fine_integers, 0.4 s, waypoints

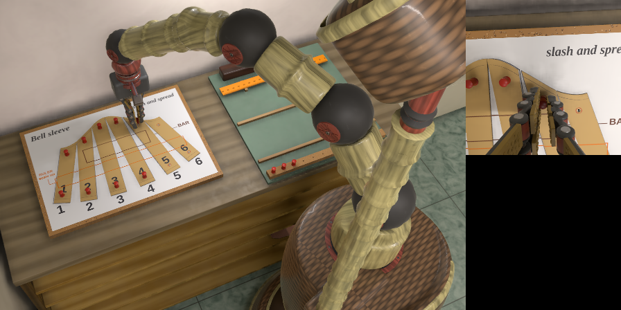R 717 172 50, 0 0 -100, -29 -96 0, 8. Base. Camera -182 636 1291, 42 -39 -82, -66 -75 3
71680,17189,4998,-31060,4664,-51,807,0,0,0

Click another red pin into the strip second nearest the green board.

71423,17119,3616,-31057,4663,-57,5,11,5,2
